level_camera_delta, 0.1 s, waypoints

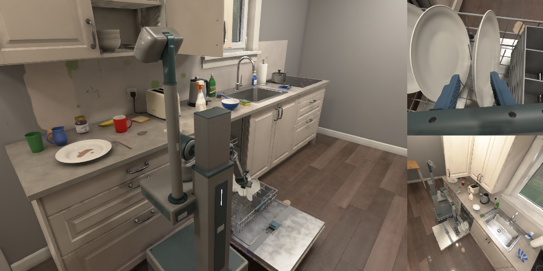R 343 1148 1575, 36 72 60, 86 -1 -50, 45. Base. Camera 1508, 0 40 91, 100 1 0

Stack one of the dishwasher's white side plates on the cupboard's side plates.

R500500500500500500460 B500500501
